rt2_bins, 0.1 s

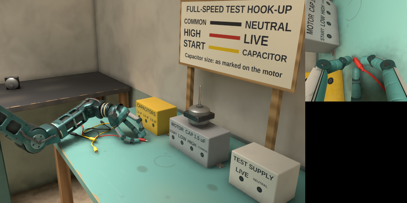R 111 582 860, 65 44 -61, -51 -34 -79, 21, tips 0 -19 152, 16 9 152, -16 9 152. Base. Camera 978 85 1341, -80 51 -32, 54 84 0

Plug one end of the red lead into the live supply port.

0 128 128 127 128 128 128 232 128 128 128 128 128 128 128 128 128 128 128 128
